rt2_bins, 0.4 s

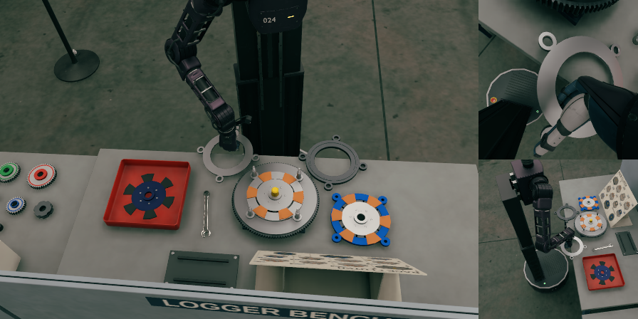R 168 -171 857, -62 28 -73, 69 -25 -68, 44, tips 13 -20 99, 18 39 99, 4 34 95, -9 37 96, -17 32 46. Base. Camera 1195 -214 2170, -58 2 -81, 14 99 -7

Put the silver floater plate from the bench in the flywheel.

0 128 128 128 128 128 128 120 128 128 128 128 127 128 127 136 135 127 131 130 128 128 128 128 128 128
